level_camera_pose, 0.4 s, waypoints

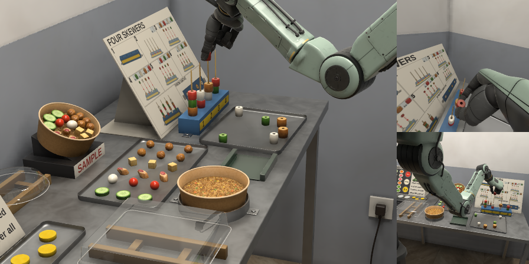R 14 468 1716, -40 91 14, 34 1 94, 7, tips 19 38 148, 21 73 150, 8 54 76, -13 52 68. Base. Camera 672, -1 38 93, 100 2 0
R503617679460591514534501594007t500500500i500500500m500500500r500500500 B500500500

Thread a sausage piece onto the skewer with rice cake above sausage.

R499620681460591514534501594000t501514495i502486495
